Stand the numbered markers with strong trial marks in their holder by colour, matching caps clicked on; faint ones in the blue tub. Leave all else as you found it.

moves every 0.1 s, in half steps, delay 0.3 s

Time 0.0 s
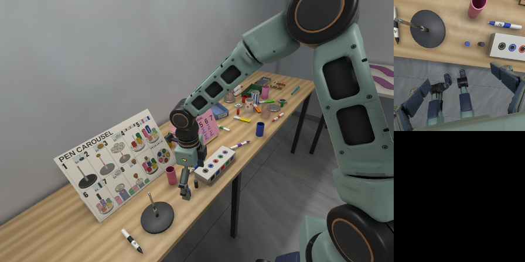C536 R487638362500600500532500595138e550512337

hold
R500494500
R500482500e500482500
R500464500e500464500
R500452500e501454498
R500450500e503454497
R500456500e501458498
R500460500e500460500
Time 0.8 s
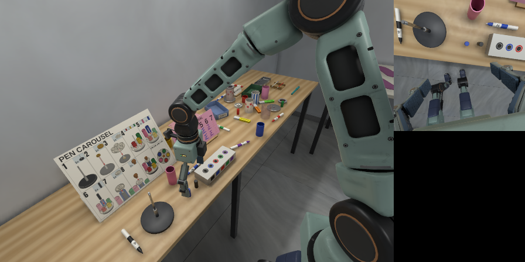C536 R487633362500600500532500595138e550508337

R500466500e499462504
R500480500e496472507
R500494500
hold
hold
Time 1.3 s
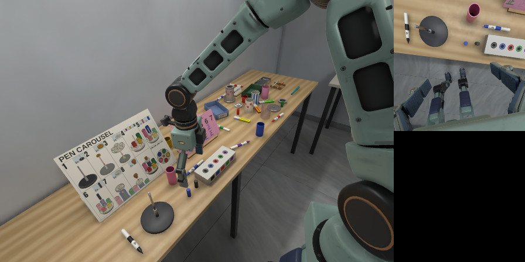C536 R487621362500600500532500595138e551497337

hold
hold
R495502497502492501460
R490506491501484502460
R483512485503474503460
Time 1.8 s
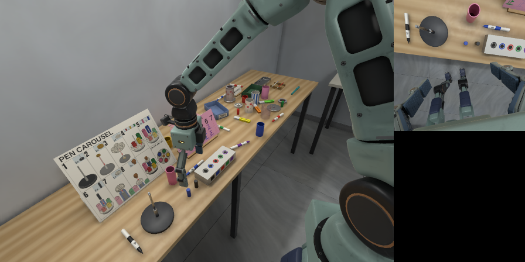C536 R487621362500600500532500595138e550495337

R479514484505466503460
R476514481505464503460
R476514481505464503460
R476516481505462503460
R476516481505462503468
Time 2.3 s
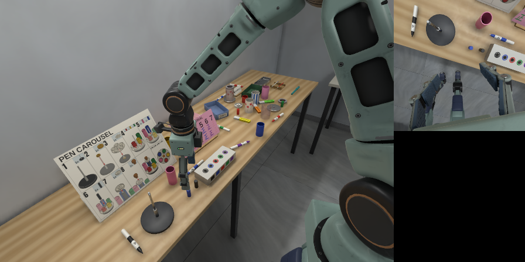C536 R483624359497600503511498599092e549496338

R476514481505464503500
R478514482507464504500
R476514481508464502500
R476514479508464502500e486510507
R476514481508464502500
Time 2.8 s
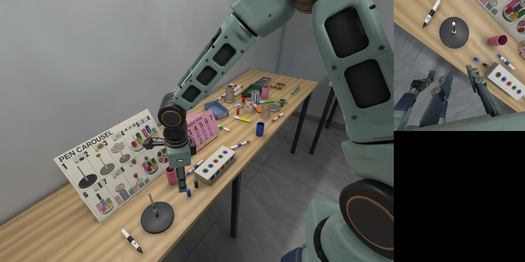C536 R476628354493600506477492597038e545498339

R478514482508464502500
R478516482508464500500
R478516482508464500500
R476514481508464500500
R476514481510464501500
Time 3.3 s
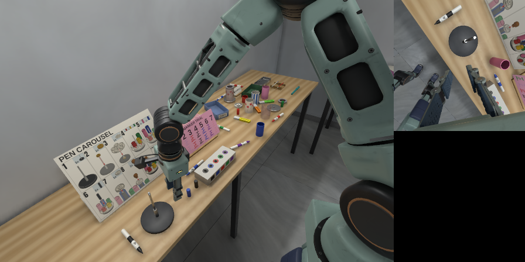C536 R470632349488599510445485582038e541500340

R476514481510464501500
R476516481510464501500
R478514482510464501500
R478514482511464499500
R476514481511464499500
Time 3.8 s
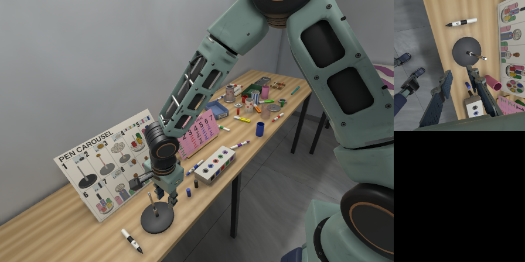C536 R464636344484598514421479558039e534502339

R476514481511464499500e476512498
R478514482513464499500e476512498
R477514484513466499500e475512493
R476516481513466497500
R476516481513464497500
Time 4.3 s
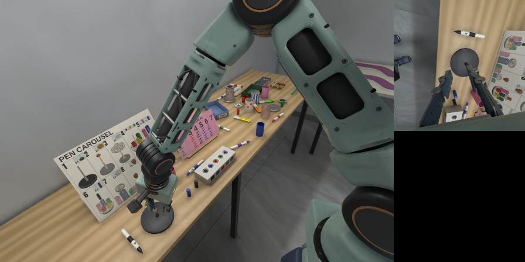C536 R457640339479596518406475525038e528505338

R476514481513466497500
R476514481513466497500
R478516482513466497500
R478516482514464495500
R478514482514466495500
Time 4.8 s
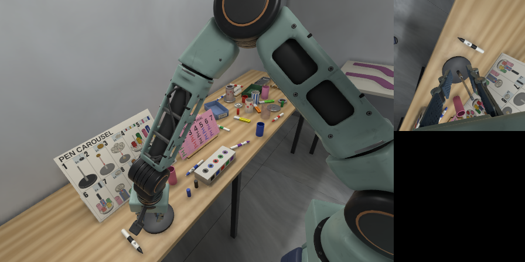C536 R451644334475594522403477491038e520508335

R476516481514466495500
R476516481516466496500
R478516482516466496500e475520492
R478518482516466496500
R477518484516466496500
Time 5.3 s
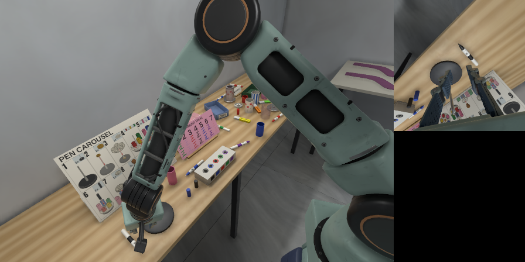C536 R445649329471592526411484457038e513512332

R481518485514468493500
R485518488514472495500
R490520491509480496500
R497520497507488498500
R500510500
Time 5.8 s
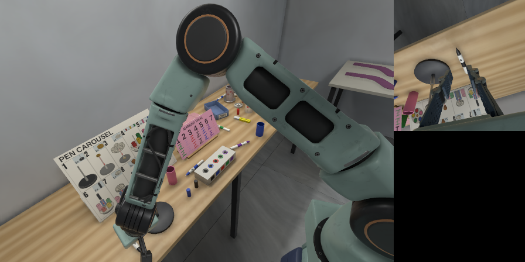C536 R439654324467590529428496430038e506517328

hold
R500500500
hold
R500502500
R498510501
R493520504
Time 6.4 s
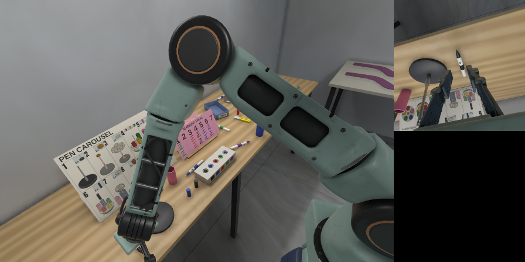C536 R438657324466589530434500425039e503520327

R486532507
R483542508
R483544508
R483544508e484544514
R488538507e488538515
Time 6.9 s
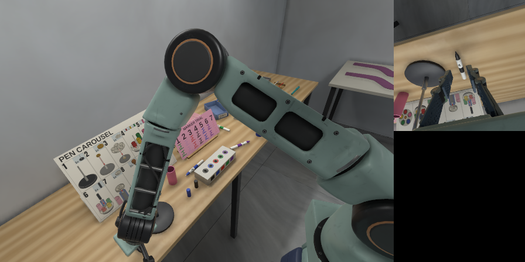C536 R436663325466589530434500425039e500524328

R492530506e491528510
R495520503e495518505
R498514501e498510501
Re499504502
hold
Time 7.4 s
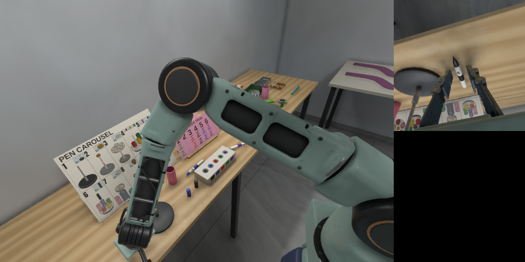C536 R433673326466589530434500425038e496535330

hold
R499502502500500500500
R499502502500500500462
hold
hold
hold
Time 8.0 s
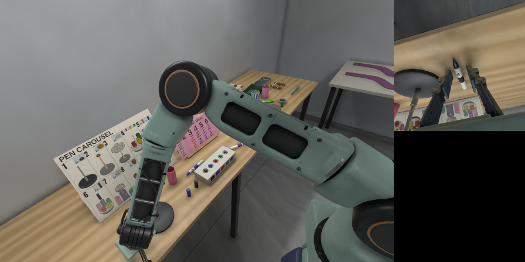C536 R433673327466589530434500425038e496536331

hold
hold
R500496500
R500476500
R498452501498502501500
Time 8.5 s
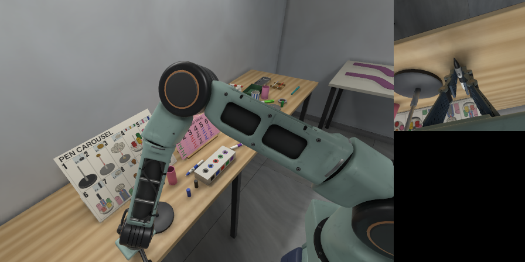C536 R433674327466589530434500425014e496536331

R491428510490510506500
R479414524483518510500
R473410532478524513500
R468414535476526512500e552452522
R466416535476526512500e553464528
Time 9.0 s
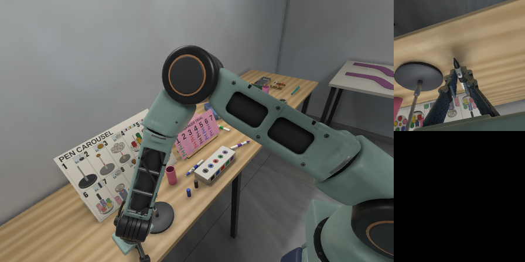C536 R432664328465589529431496427014e499528331

R467416539476526512500e553472534
R474418545474528512500
R481422551472528511500
R495428561472526511500
R509436568472526511500
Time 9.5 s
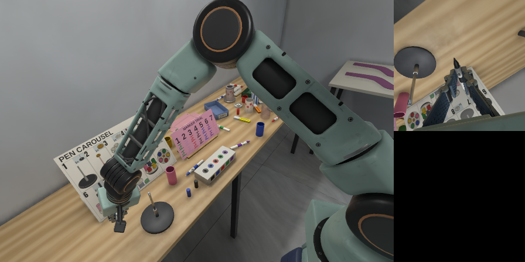C536 R424640337460590518418474448014e513516337

R525448577473528509500
R540462578473528508500e582518559
R548476579473526508500e584526559
R557488577471526507500
R561494576471526507500
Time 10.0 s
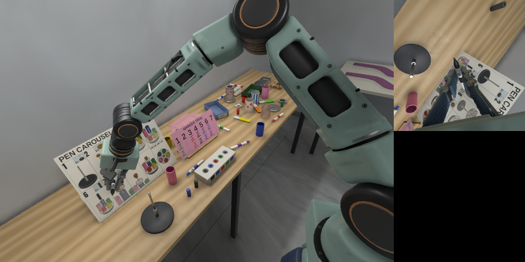C536 R424622354455589506412457480014e531515350

R564500572472526505500
R566502571470526505500
R569506568470524503500
R572508564470524503500
R573510560470524503500
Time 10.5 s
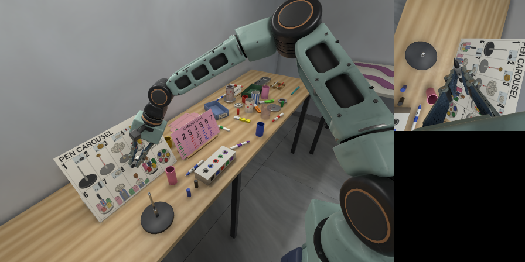C536 R439618375450586495414451514014e554523364

R576514557471524501500
R580520552469524500500
R582524544469524500500
R586526537469524498500
R586530528470524496500
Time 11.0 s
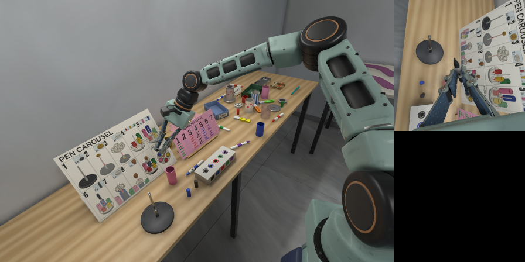C536 R459620392445582483422457546014e574534371

R588536521470522496500e558542499
R589540517468522496500
R586542512468522496500
R580546510468520496500
R568550507472518497500
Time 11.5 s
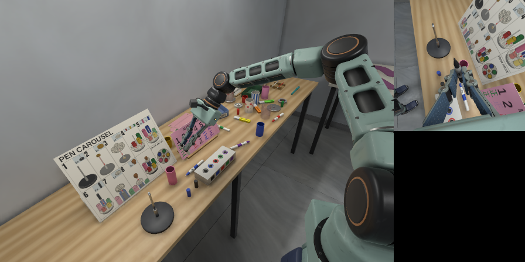C536 R482628402441576473435475572014e591545372

R537546501480512497500
R505534495490506497500
R493520496497502497500
R496506499
hold
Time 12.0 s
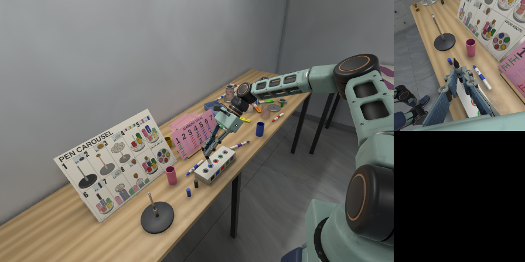C536 R501640404437569464449498586014e600556371

hold
hold
R496502499
R493504496
R491506496
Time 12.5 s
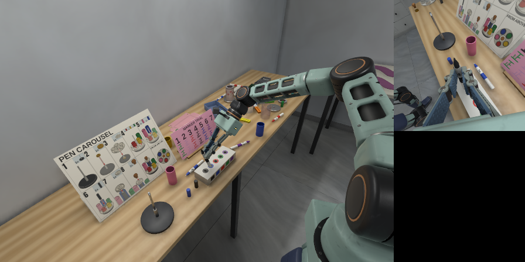C536 R500642404438569464450500586014e599557371

R491506496502500499500
R491506496
R491504496
R491506496
R491506496
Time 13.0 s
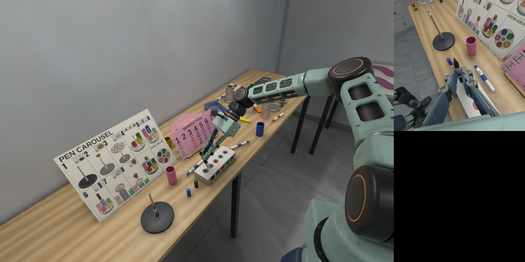C536 R498643403438570464450500586014e598558372

R493506496
R493506496
R493508496
R493508496
R493508496
